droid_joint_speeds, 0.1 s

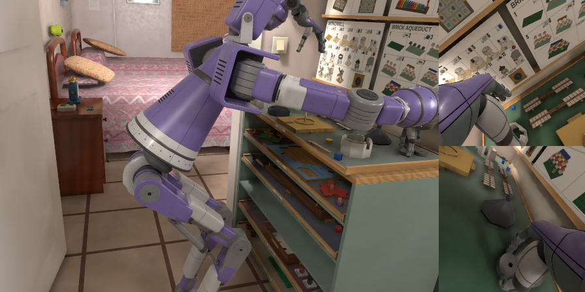R joints 111 36 -68 49 102 -69 -54, 680 -230 827, 0 0 -100, 51 86 0, 38, tips 15 19 125, 24 72 126, 6 71 126, -10 40 66. L joints 143 55 -69 99 81 -98 42, 544 250 1114, 0 0 -100, -100 0 0, 96, tips 15 12 123, 21 -106 124, 4 -106 125, -13 -107 122. Torso joints 300. Base. Camera -306 -1131 1235, 30 89 -35, 95 -30 5

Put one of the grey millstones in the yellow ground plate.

[0.00, 0.00, 0.00, 0.00, 0.00, 0.00, 0.00, 0.77, 0.010, 0.068, -0.009, -0.009, -0.019, -0.009, 0.000, -0.018, -0.009, 0.000, -0.003, -0.013, 0.00, 0.00, 0.00, 0.00, 0.00, 0.00, 0.00, 0.00, 0.000, 0.000, 0.000, 0.000, 0.000, 0.000, 0.000, 0.000, 0.000, 0.000, 0.000, 0.000, 0.000, 0.000, 0.000, 0.00]
